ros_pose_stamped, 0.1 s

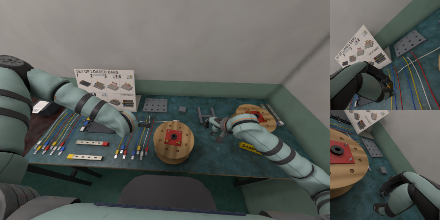R 372 -203 172, 0 0 -100, 94 34 0, 26, tips 13 20 104, 20 59 105, 6 58 105. L 372 177 172, 0 0 -100, -92 -39 0, 5, tips 13 -30 105, 20 -46 105, 5 -50 106. Base. Head 3 49. Camera 79 4 660, 65 3 -76, 5 -100 0
right_pose: {position: {x: 0.3716, y: -0.2034, z: 0.1725}, orientation: {x: -0.574, y: -0.819, z: -0.002, w: 0.001}}
right_gripper: {position: 0.0258}
right_thumb: {thumb_x: 0.0130, thumb_y: 0.0200, thumb_z: 0.1045}
right_index: {index_x: 0.0199, index_y: 0.0586, index_z: 0.1050}
right_middle: {middle_x: 0.0057, middle_y: 0.0583, middle_z: 0.1049}
left_pose: {position: {x: 0.3719, y: 0.1774, z: 0.1717}, orientation: {x: -0.832, y: 0.554, z: 0.000, w: 0.001}}
left_gripper: {position: 0.0054}
left_thumb: {thumb_x: 0.0130, thumb_y: -0.0300, thumb_z: 0.1045}
left_index: {index_x: 0.0203, index_y: -0.0465, index_z: 0.1054}
left_middle: {middle_x: 0.0049, middle_y: -0.0495, middle_z: 0.1058}
base: {forward: 0.0000, left: 0.0000, turn_left: 0.000}
head: {pan: 0.052, tilt: 0.848}

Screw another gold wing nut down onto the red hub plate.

right_pose: {position: {x: 0.3718, y: -0.2038, z: 0.1724}, orientation: {x: -0.574, y: -0.819, z: -0.002, w: 0.001}}
right_gripper: {position: 0.0259}
right_thumb: {thumb_x: 0.0137, thumb_y: 0.0197, thumb_z: 0.1044}
right_middle: {middle_x: 0.0057, middle_y: 0.0582, middle_z: 0.1049}
left_pose: {position: {x: 0.3721, y: 0.1768, z: 0.1717}, orientation: {x: -0.832, y: 0.554, z: 0.000, w: 0.001}}
left_gripper: {position: 0.0000}
left_thumb: {thumb_x: 0.0133, thumb_y: -0.0392, thumb_z: 0.1017}
left_index: {index_x: 0.0188, index_y: -0.0429, index_z: 0.1041}
left_middle: {middle_x: 0.0052, middle_y: -0.0436, middle_z: 0.1034}
base: {forward: 0.0053, left: -0.0567, turn_left: -0.001}
